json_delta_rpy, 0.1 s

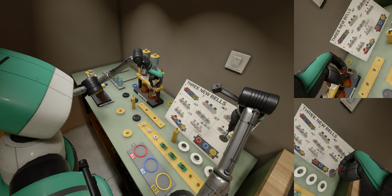R 672 -308 1055, 0 0 -100, 100 7 0, 5, tips 15 35 124, 24 56 126, 6 54 126, -10 43 56, -22 42 51. L 660 138 1002, 9 15 -98, -89 46 -1, 5, tips 16 -35 124, 24 -57 125, 5 -53 125, -10 -41 57, -21 -41 52. Base. Camera 201 -364 1443, 49 61 -62, 80 -60 4

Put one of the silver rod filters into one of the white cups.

{"right": {"grip": 0.00}, "left": {"position": {"x": -20.8, "y": 7.9, "z": 6.7}, "rotation": {"roll": -0.2, "pitch": 0.1, "yaw": 0.7}, "grip": 0.00}}
